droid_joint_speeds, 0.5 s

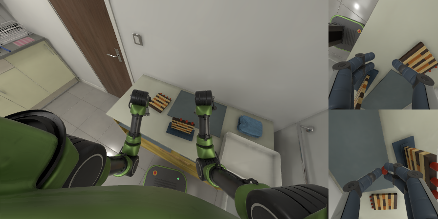R joints -17 13 117 -25 -96 -151, 537 -130 196, 1 -1 -100, -92 38 -1, 3, tips 0 -11 146, 12 10 147, -12 7 147. L joints -3 2 130 -11 -94 -167, 480 221 190, 0 0 -100, 97 26 0, 35, tips 0 27 145, 12 -25 146, -12 -25 147. Torso joints 713. Base. Camera 102 15 835, 53 11 -84, 21 -98 0

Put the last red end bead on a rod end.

[-0.58, 0.04, 0.11, -0.15, -0.19, 0.11, 1.00, 0.000, 0.000, 0.000, 0.000, 0.000, 0.000, 0.000, 0.000, 0.000, 0.00, 0.00, 0.00, 0.00, 0.00, 0.00, 0.72, 0.000, 0.000, 0.000, 0.000, 0.000, 0.000, 0.000, 0.000, 0.000, 0.000, 0.000, 0.000, 0.000]
